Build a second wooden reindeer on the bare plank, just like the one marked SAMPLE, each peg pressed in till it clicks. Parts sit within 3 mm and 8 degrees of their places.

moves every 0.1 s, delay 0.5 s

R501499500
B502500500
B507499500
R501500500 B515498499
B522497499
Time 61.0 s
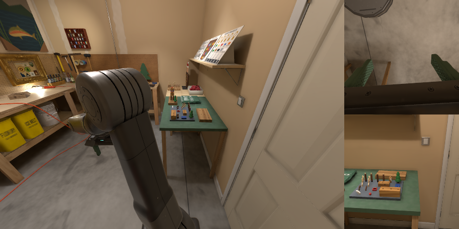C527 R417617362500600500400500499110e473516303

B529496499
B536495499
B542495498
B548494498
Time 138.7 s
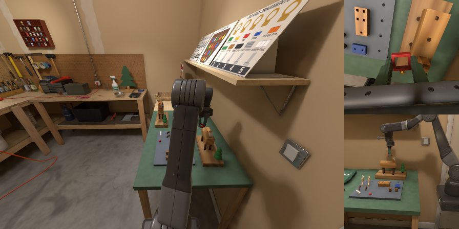C528 R557608416500600500598500519033e514526337

hold
hold
hold
hold
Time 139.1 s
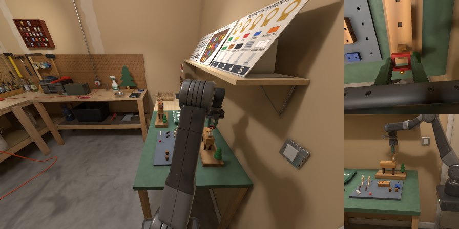C528 R568611412499600500600501498033e519528337

hold
R498499499
R497499499
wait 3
R499501499
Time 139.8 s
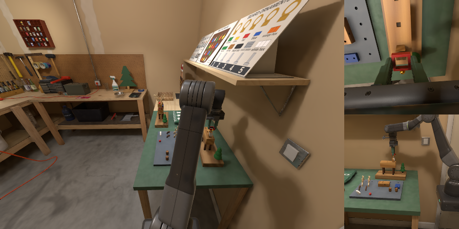C528 R568611412500600500600500498033e519528337

R499503499
R499504498501500499500
R500505498
R499504498
R499505499
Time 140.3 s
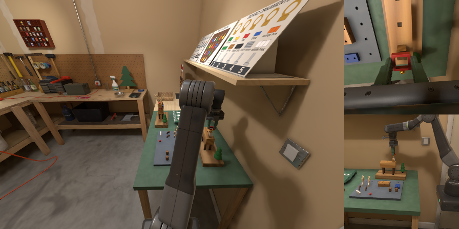C528 R568611412500600500600500498033e519528337

R499505499
R499505499
R499504499
R499504499
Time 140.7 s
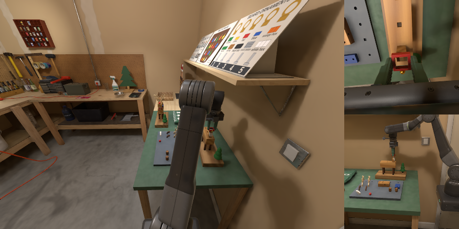C528 R568613412500600501600500498033e519527337

R500505499
R500505499
R499505499
R499504499
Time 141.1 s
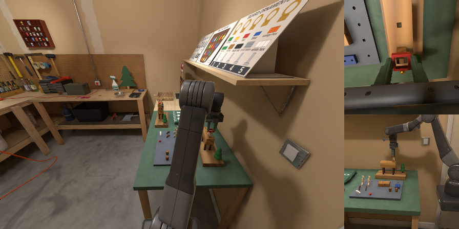C528 R568616412501600501600500498033e519528338

R499504499
R499505499
R499505499
R499504499
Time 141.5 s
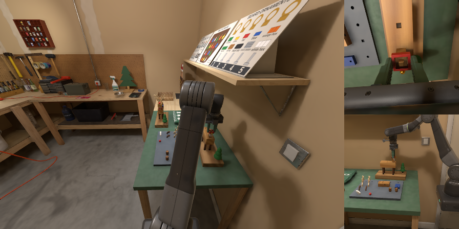C528 R568619412501600501600500498033e520528338

R499504499
R499504499
R499505499
R499505499
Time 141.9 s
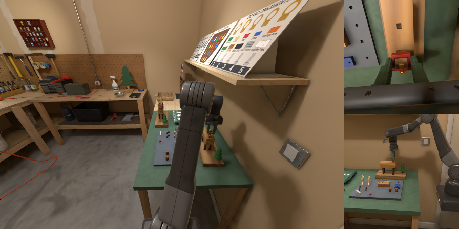C528 R568621412500600501600500498033e520529339

R499505499
R499505498
R499505498
R500504499
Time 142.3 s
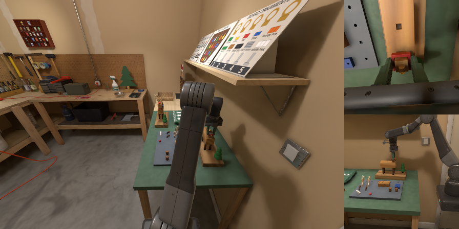C528 R568623412501600501600500498033e520529340

R500504499
R499504499
R499503499
R499502499
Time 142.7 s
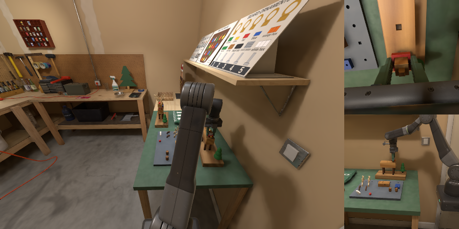C528 R568626412500600501600500498033e520530341

hold
hold
R499499499
hold
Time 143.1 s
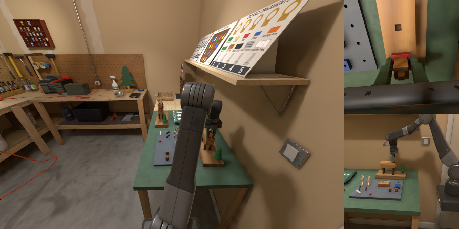C528 R568628412500600501600500498033e521530341

hold
hold
R499499499500500500510
R499499499500500500509
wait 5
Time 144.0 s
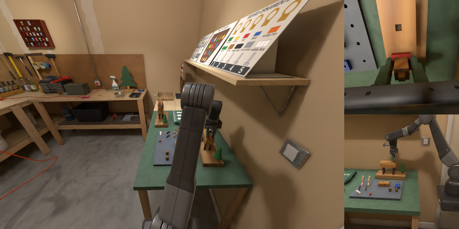C528 R568628412500600501600500498033e521530341

hold
R500494499
R499487499
R499474499
R497463499500499500500
R490458496500492500500
R480460493500484500500
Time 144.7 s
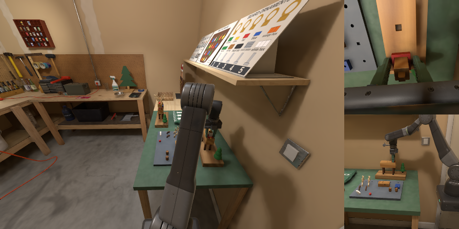C528 R568628412500600500600500498042e521531341

R466476489500478500500
R455496486500474500516
R453511485500472500500
R455520486499472500500
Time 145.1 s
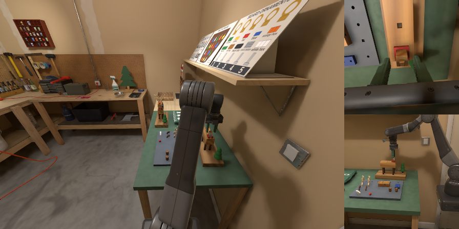C528 R566613411500600501600500503042e518527336

R457525486499472500500
R457527486500472500500
R459529486500472500500
R460530487500472500500
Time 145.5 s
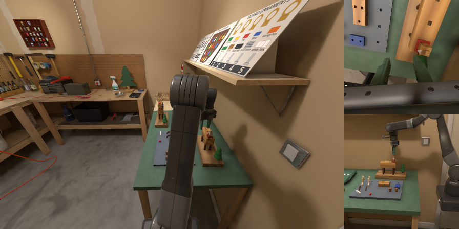C527 R552609407500600501594499535042e512522329

R463533488500472501500
R465535489500473501500
R469539490500473500500
R473541491500473500500
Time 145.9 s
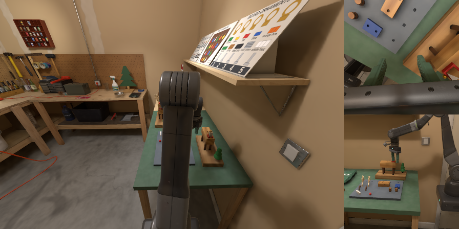C527 R533620402501600500571499571058e505519325

R481541493499475500500
R488537495500478501500
R494528497500487501500
R498517499
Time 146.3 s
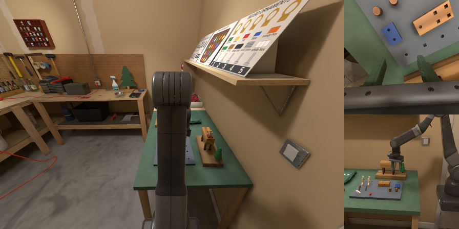C527 R517635397500600500535500594058e499519326

R500507499
R500501498
hold
hold
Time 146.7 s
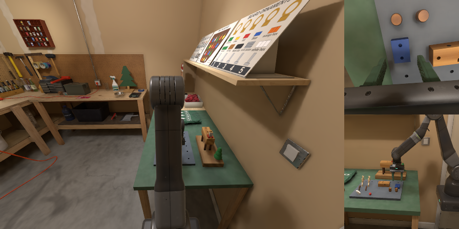C528 R509654395500600500499500600058e495525336

hold
hold
R501499499
hold
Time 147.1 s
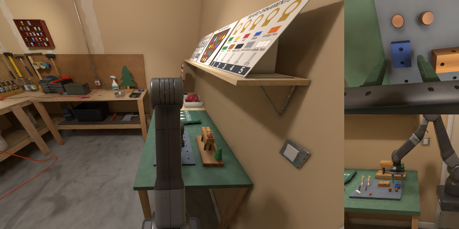C528 R509656395500600500499500600058e495525338

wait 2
R500504499
R500508499
R500515499501499500500
R500519499
R500516499
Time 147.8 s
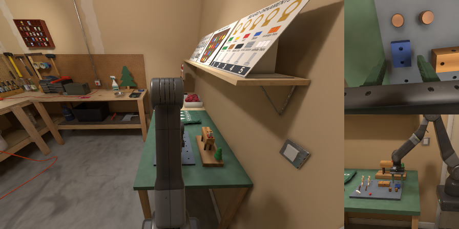C528 R509656395500600500499500600058e495525338

R500511499
R500505499
hold
hold
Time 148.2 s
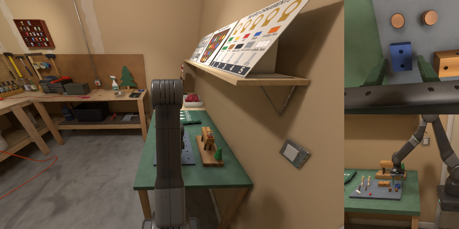C527 R509661395500600500498500600058e495527341

R500499499500500500460
R500499499500500500460
R500499499500500500460
hold
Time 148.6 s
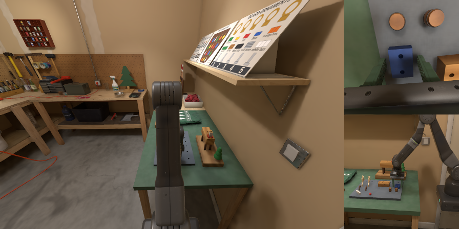C528 R509665395500600500498500600058e495530345

R500500499500500500460
R500500499500500500490
R500500499500500500490
R500500499500500500490
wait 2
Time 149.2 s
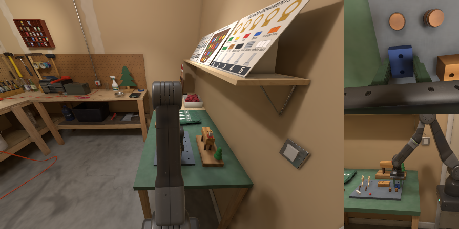C528 R509665395500600500498500600039e495530345

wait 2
R500495499
R500488499
R502477500
R505468502
R512461506
R519458510500501500500
R525459513
R529462515
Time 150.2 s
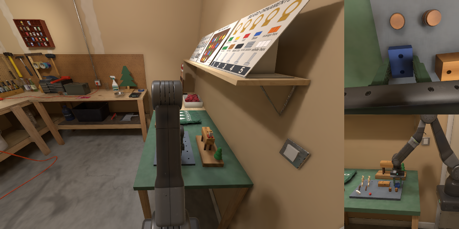C528 R509662394500600500498500600039e495528343

R533465517
R535467519500501499500
R536470519
R536471520
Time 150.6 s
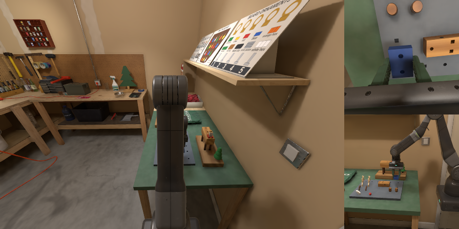C527 R517642399500600500499500600039e499522332

R537472520500501500500
R537473520
R538474520
R538477520
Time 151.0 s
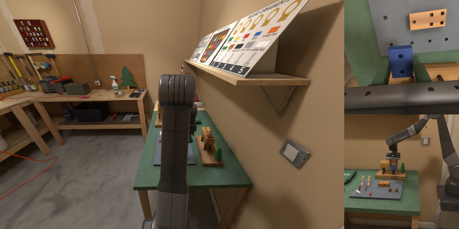C528 R532628407500600500500500600039e505523332

R540484521
R540493522500501500500
R532509517
R521523511
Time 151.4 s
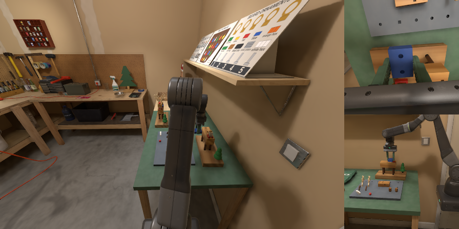C528 R549616416500600500501500600039e511526337

R509522505
R502515501
R499506499
R499502498
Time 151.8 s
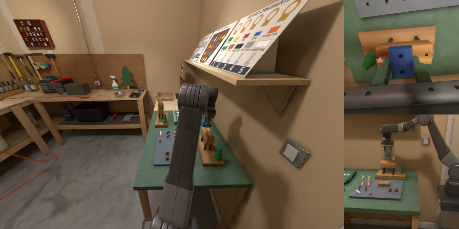C528 R565614425499600499502501600039e520534347

hold
hold
hold
hold
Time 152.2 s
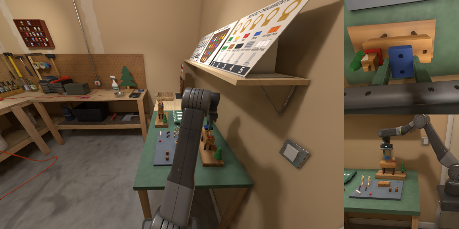C528 R568621427500600500502500600039e522537350

R498498499
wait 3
R499502499
R499505499
R499508499
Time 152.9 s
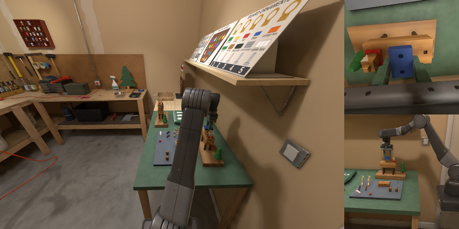C528 R568621427500600500502500600039e522537350

R500509499501500500500
R500508499
R499506499
R499506499
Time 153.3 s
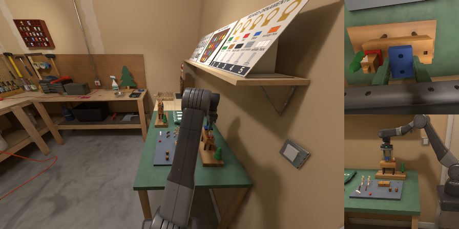C528 R568622427500600500502500600039e522538350

R499506499
R499506499
R499505499
R499508499
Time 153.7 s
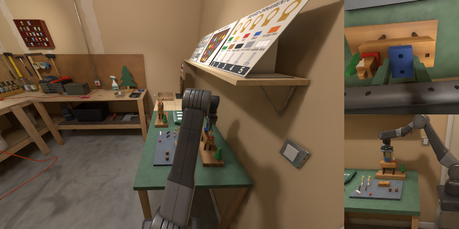C528 R568626427500600501502499600039e523538351

R499509499
R499510499
hold
hold
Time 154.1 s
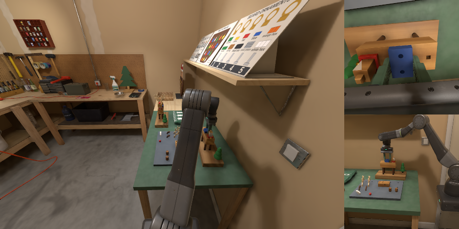C527 R568628427500600501502499600039e523539352

R499504499
R499499499499500501510
R499499499500500501509
hold
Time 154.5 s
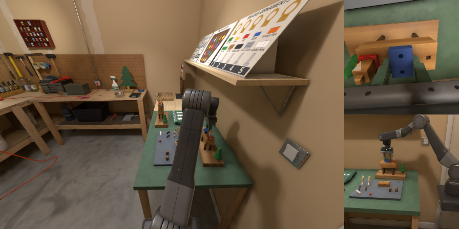C527 R568628427500600501502499600039e523539352

R499498498500500500500
hold
hold
R499499499
hold
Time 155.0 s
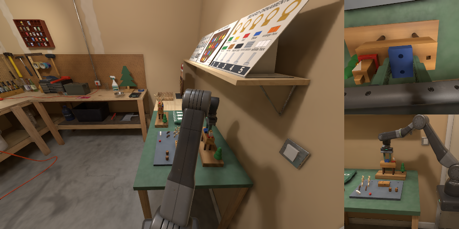C528 R568628427499600501502499600045e523539352

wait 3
R499493499
R499485499
R496473498
R491466497
R477467493
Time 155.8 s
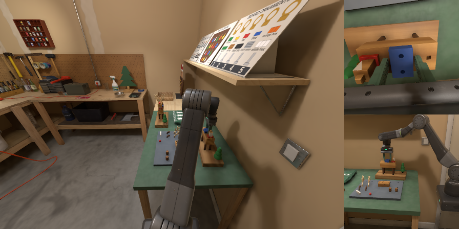C528 R568628427499600501502499600048e523539352

R463477489
R454493487
R452508486500499500492
R452518486
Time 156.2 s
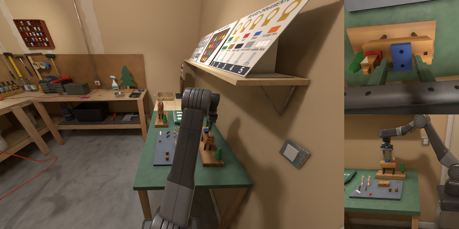C528 R567620426499600501502499600048e522537350

R454522487
R455524487
R455524487500499500500
R456524487
